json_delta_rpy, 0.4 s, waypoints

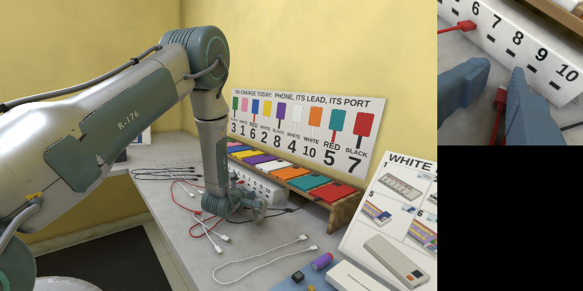R 511 515 24, 65 68 -33, 74 -66 11, 24. Base. Camera 235 -168 426, 20 94 -28, 98 -19 4

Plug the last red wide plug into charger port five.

{"arm": {"position": {"x": -7.0, "y": -21.8, "z": 9.3}, "rotation": {"roll": -1.6, "pitch": 0.0, "yaw": 3.2}, "grip": 0.44}}
